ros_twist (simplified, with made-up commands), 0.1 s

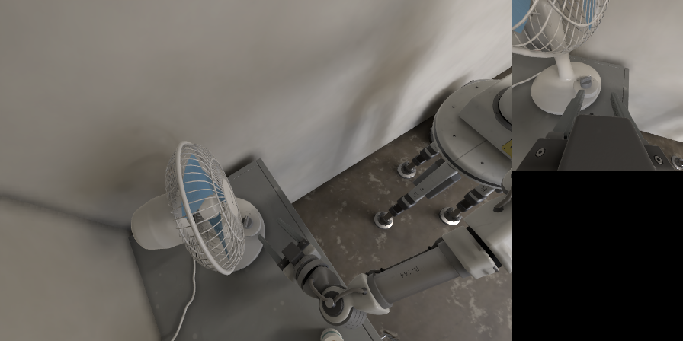R 705 -84 87, 17 -84 -52, -98 -20 0, 50. Camera 686 58 749, -4 -42 -91, -85 49 -19

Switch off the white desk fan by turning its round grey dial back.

twist: {linear: {x: 0.000, y: 0.000, z: 0.000}, angular: {x: 0.00, y: 0.00, z: 0.00}}
gripper: {position: 0.050}
